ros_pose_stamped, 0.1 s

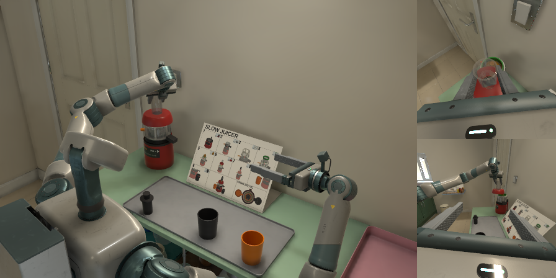R 616 -134 406, -3 100 -7, 99 2 -14, 128. L 732 574 397, 32 67 -67, 90 -43 0, 51. Camera -309 -742 1057, 65 61 -46, 69 -73 1
right_pose: {position: {x: 0.6164, y: -0.1337, z: 0.4057}, orientation: {x: -0.545, y: -0.488, z: -0.439, w: 0.521}}
right_gripper: {position: 0.1280}
left_pose: {position: {x: 0.7324, y: 0.5742, z: 0.3967}, orientation: {x: -0.773, y: -0.484, z: -0.345, w: 0.219}}
left_gripper: {position: 0.0506}

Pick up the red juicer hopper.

right_pose: {position: {x: 0.6163, y: -0.1337, z: 0.4056}, orientation: {x: -0.545, y: -0.489, z: -0.439, w: 0.522}}
left_pose: {position: {x: 0.7680, y: 0.6232, z: 0.4075}, orientation: {x: -0.736, y: -0.533, z: -0.339, w: 0.243}}
left_gripper: {position: 0.0399}
